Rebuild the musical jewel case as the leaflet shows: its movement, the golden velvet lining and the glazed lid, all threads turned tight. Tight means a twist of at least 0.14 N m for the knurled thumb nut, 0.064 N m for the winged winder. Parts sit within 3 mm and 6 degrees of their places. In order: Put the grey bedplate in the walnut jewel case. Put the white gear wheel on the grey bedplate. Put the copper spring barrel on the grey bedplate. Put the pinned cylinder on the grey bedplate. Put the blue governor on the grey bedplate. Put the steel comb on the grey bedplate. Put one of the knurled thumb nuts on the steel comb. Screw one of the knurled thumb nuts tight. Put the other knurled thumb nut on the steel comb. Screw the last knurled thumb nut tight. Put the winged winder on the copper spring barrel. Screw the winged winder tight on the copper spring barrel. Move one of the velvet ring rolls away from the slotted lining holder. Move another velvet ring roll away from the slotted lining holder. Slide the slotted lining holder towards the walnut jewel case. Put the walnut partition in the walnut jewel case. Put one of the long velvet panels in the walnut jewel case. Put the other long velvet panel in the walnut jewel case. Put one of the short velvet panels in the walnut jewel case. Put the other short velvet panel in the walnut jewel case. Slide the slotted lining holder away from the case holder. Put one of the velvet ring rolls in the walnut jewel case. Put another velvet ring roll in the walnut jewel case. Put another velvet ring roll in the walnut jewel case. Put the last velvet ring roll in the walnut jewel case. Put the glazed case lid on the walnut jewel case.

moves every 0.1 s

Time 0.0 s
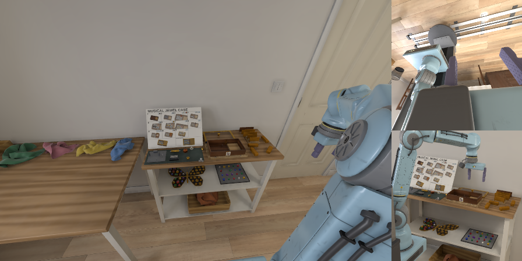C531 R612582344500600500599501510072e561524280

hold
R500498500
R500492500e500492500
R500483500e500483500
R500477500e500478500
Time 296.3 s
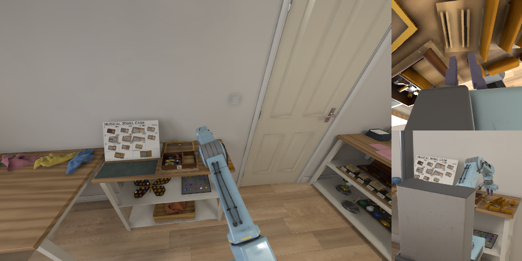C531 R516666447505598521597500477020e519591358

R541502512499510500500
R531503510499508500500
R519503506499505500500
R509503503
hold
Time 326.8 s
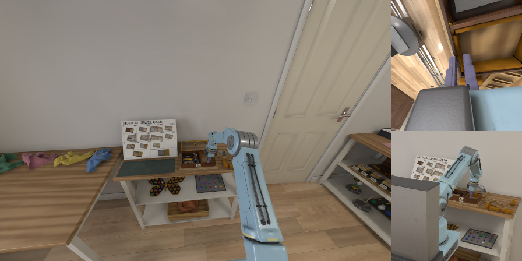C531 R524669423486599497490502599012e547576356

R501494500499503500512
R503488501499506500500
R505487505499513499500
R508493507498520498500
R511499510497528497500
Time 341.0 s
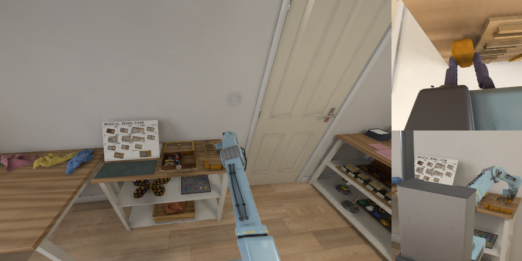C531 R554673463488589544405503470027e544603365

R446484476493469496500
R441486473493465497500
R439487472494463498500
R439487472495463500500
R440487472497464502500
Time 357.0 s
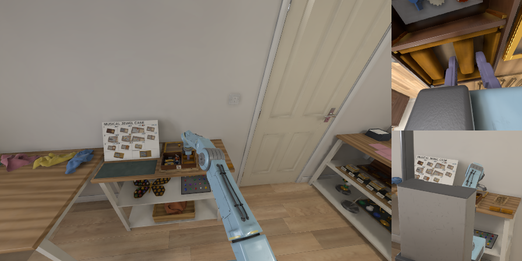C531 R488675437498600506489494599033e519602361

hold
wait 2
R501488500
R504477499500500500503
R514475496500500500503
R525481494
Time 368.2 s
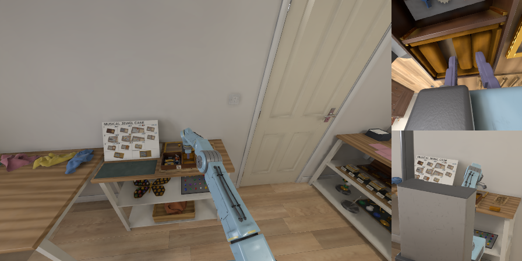C531 R488671436500600498490502599033e517606361

hold
hold
R503491499500500500503
R507483497
R518483493
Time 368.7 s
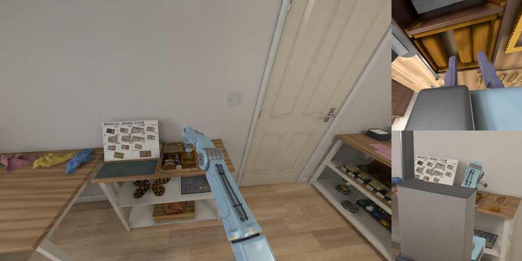C531 R490667435500600499490501599036e518601361

R530491489
R541499485e538461495
R545504483
R547507483
R546508483
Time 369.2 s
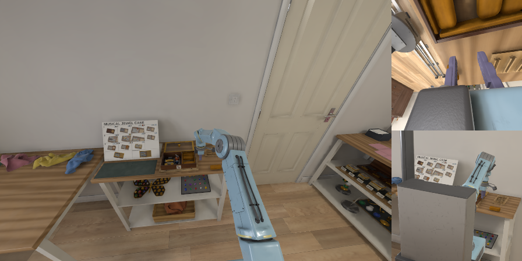C531 R512668427500600499490501599036e536582358

R546508483501500500500
R546508483
R544508483
R540509485
R529509490
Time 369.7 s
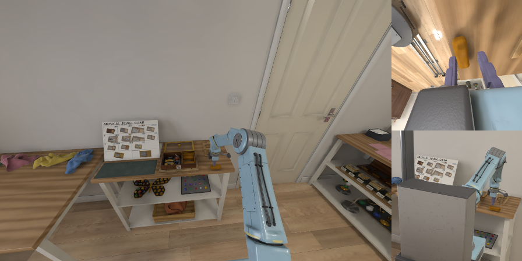C531 R535672418500600500490500599036e552574354

R518508494
R508506497
hold
hold
hold
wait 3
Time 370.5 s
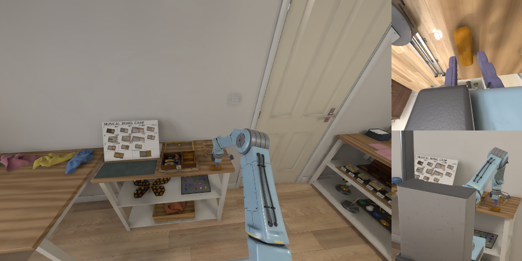C531 R539674417500600500490500599036e555574354

R499507500500499500500
R499514500
R500512501
R500504502
R500500502
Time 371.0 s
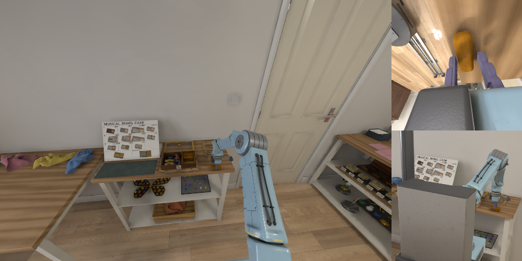C531 R538678418500600500489500599036e555576355

hold
R500500500
R500500500501500501483
R500500500
R500500500500500500500
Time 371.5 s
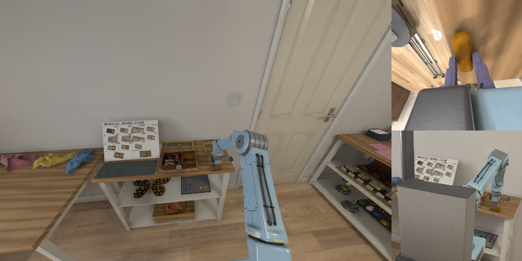C531 R538678418499600500489500599027e556576355

hold
R500500500
hold
hold
hold
R500486500
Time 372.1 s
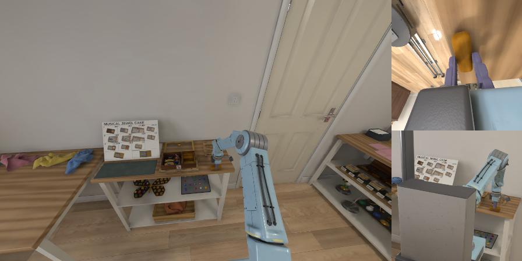C531 R538678418499600500489500599027e555576355

R499473500
R493464501
R484465503
R469474506
R457485509
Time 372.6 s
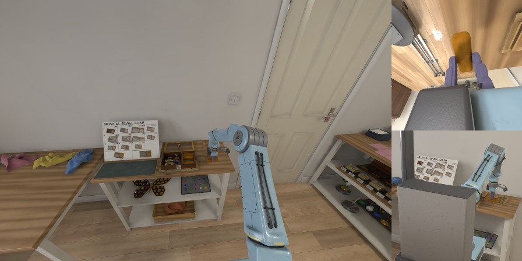C531 R531662419499600500489500599027e551569352

R450494511
R448497512
R448498512
R449500511
R450500511
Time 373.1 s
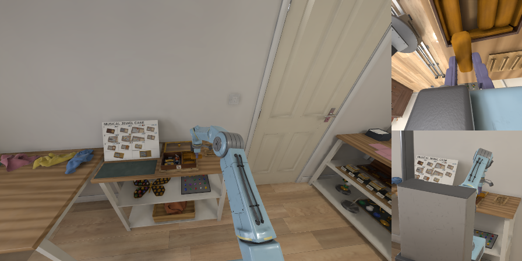C531 R501660426500600500489500599027e533577355

R455502510
R468505508
R480508505
R492506502
hold
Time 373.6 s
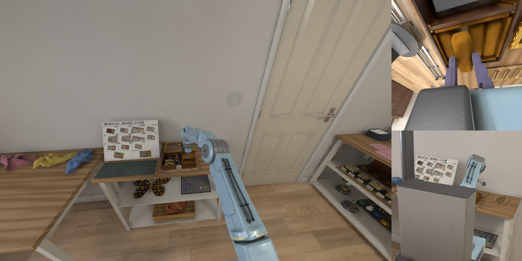C531 R488663428500600500489500599027e522587358

hold
hold
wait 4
R500500501499501500500
R500502501498501501500
R500505501
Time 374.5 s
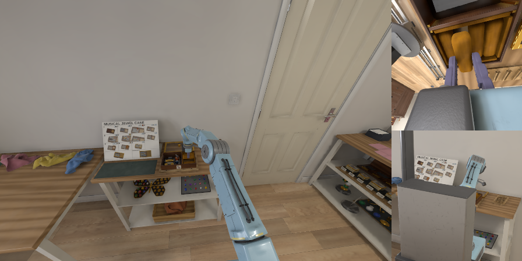C531 R488663428499600499490501599027e522588358

R501505501500500500500
R500505500
R500506500
R500506500
R500506500
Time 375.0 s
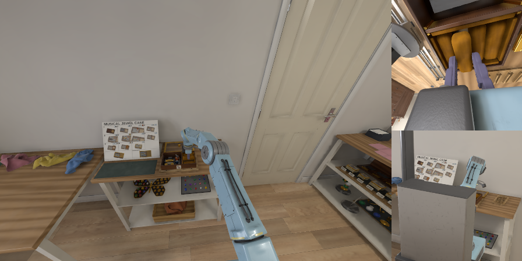C531 R489666429499600499490501599027e522590359

R500505500
R500505500
R500505500
R500506500
R500506500
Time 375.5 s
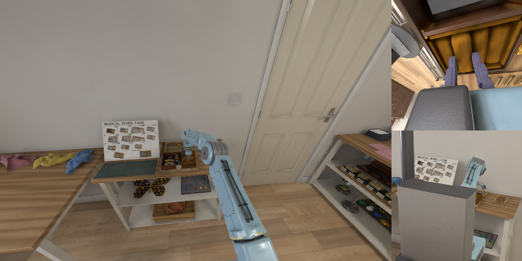C531 R489669429499600499490501599027e522592359

R500506500
R500505500
R500504500
R500502500
hold
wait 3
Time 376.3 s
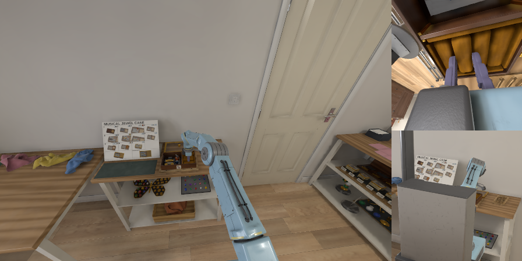C531 R489671429499600499490501599027e522593360

R500500500500500500510
R500500500500500500506
hold
hold
hold
R500500499
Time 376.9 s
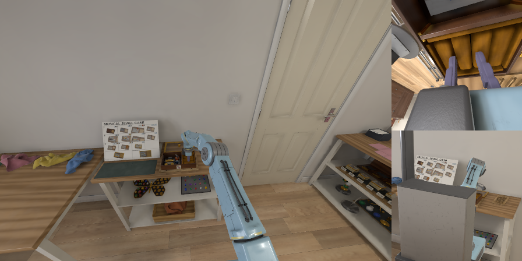C531 R489671429499600499490501599033e522593360

hold
R500500499
hold
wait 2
R501495501501504500503
R503489504502509500500
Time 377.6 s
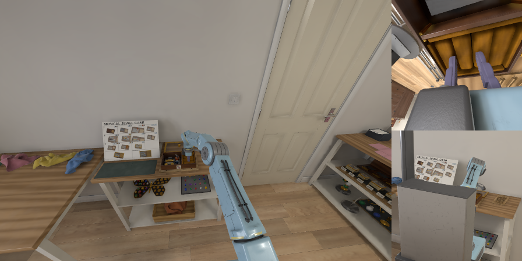C531 R489671428499600499492501600035e522592359

R505488508503518501500
R506492512505527501500
R507495514506533502500
R508495516507537504500
R509495518507538505500
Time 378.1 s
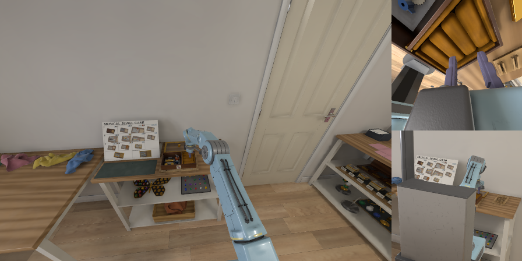C531 R492666435498600510542492590036e522589358

R509495518507538506500
R509494518507538507500
R510494517507538508500
R510494518506538509500
R510494518506537510500
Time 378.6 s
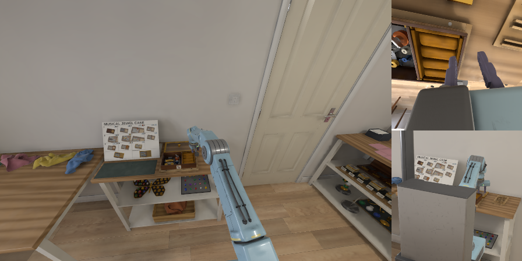C531 R497664444497597523588492546036e522588358

R510494519507537512500
R510494518507536513500
R511494518506536514500
R512494518506536515500
R512494518506536516500
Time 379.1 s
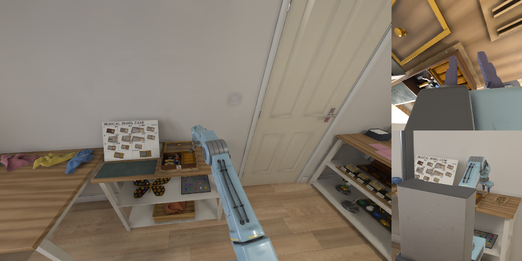C531 R503660455495592538595517474036e522589358

R512494518506536517500
R512494518505535518500
R512494517505534519500
R512494518506533520500
R512494517506533521500
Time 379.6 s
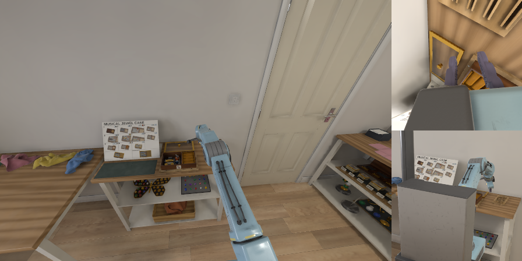C531 R509657464494585552550548427036e523592360

R513494517505532521500
R513494517505531522500
R513495516505531524500
R513494516506530525500
R513494516506529525500
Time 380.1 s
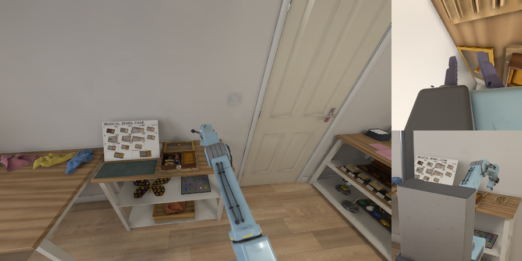C531 R515654473493578562486561422036e525596361

R513495515505528526500
R512495515505527527500
R512495515505527528500
R512496516505526529500
R512496516505525529500
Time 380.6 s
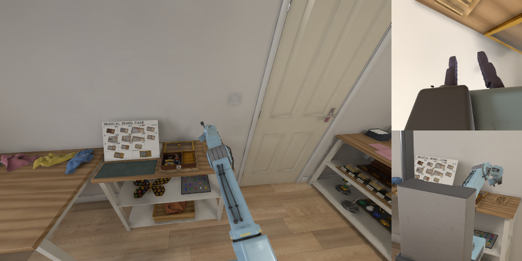C531 R523651482491567574419539456036e529602363

R511497514505523528500
R509497513504520526500
R508498510503515520500
R505499507502510514500
R502499503502505507500
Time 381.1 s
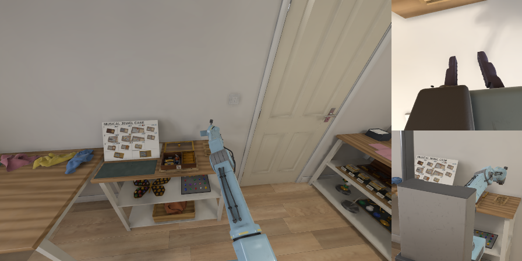C531 R527650488491558581401502488036e532610365

R500499501501501502500
hold
hold
B500501500
B500507500
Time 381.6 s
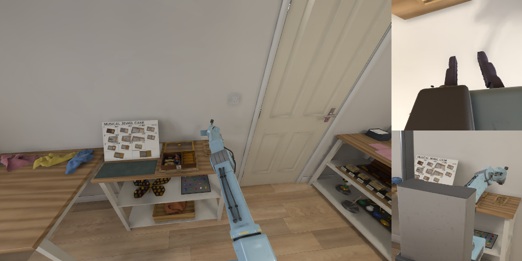C531 R527649488491557581401500489036e532610365

R500500500 B500518500
B500532500
B500543499
B500552499
B500557499
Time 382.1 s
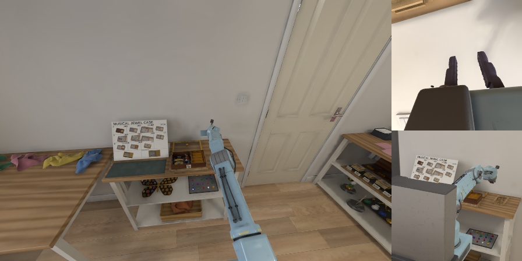C531 R527650488491557581401500489036e532610365

B500561499
B500560499
B500558499
B499551500
B499543500
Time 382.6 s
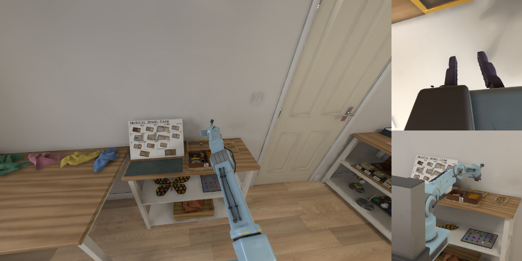C531 R528649488491557581401500489036e535609366

B500532500
B500519499
B500507499
hold
hold
